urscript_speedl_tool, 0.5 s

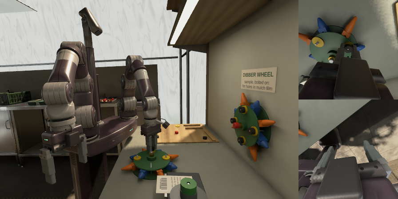R -255 256 408, 0 100 -1, -43 0 -91, 94. L -2 345 693, 0 100 0, 75 0 67, 25. Base. Camera 403, -1 15 99, 100 4 0

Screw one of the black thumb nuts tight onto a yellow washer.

speedl(in_tool([0.000, 0.000, 0.000, 0.00, 0.00, 0.00]), a=5) # right
rq_move(0) # right
speedl(in_tool([0.000, 0.001, -0.002, 0.00, 0.00, -2.19]), a=5) # left
rq_move(148) # left
set_base([0.000, 0.000, 0.000])
